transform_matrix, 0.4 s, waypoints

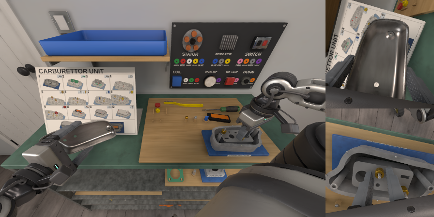R 177 -449 89, 0 1 -100, 15 99 1, 23. L 446 45 136, 71 -68 -20, -25 3 -97, 89. Base. Head -33 40. Camera 111 -46 449, 64 -42 -64, -54 -84 0
right matrix: -0.989 0.145 0.000 0.177 0.145 0.989 0.011 -0.449 0.001 0.011 -1.000 0.089; gripper: 0.023
left matrix: -0.661 -0.253 0.707 0.446 -0.735 0.027 -0.677 0.045 0.152 -0.967 -0.204 0.136; gripper: 0.089
base: 0.000 0.000 0.000
head: -0.575 0.698

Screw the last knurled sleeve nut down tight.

right matrix: -0.989 0.145 -0.001 0.177 0.145 0.989 0.009 -0.449 0.002 0.009 -1.000 0.088; gripper: 0.017
left matrix: -0.661 -0.251 0.707 0.446 -0.735 0.026 -0.677 0.045 0.151 -0.968 -0.202 0.136; gripper: 0.079
